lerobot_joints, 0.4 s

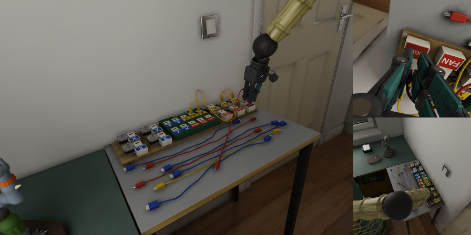R joints 135 31 12 112 -81 -27 63, 739 -332 795, 27 -3 -96, 9 100 0, 10. Torso joints 552. Base. Camera 182 390 1174, 76 -46 -46, -56 -82 -11
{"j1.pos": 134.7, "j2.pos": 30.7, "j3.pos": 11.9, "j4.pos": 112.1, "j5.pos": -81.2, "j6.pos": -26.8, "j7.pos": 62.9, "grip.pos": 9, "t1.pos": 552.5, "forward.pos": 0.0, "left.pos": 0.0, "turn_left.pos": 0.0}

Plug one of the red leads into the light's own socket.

{"j1.pos": 134.5, "j2.pos": 30.8, "j3.pos": 12.0, "j4.pos": 111.7, "j5.pos": -80.9, "j6.pos": -26.6, "j7.pos": 62.5, "grip.pos": 0, "t1.pos": 552.5, "forward.pos": -0.1, "left.pos": 0.0, "turn_left.pos": 0.0}
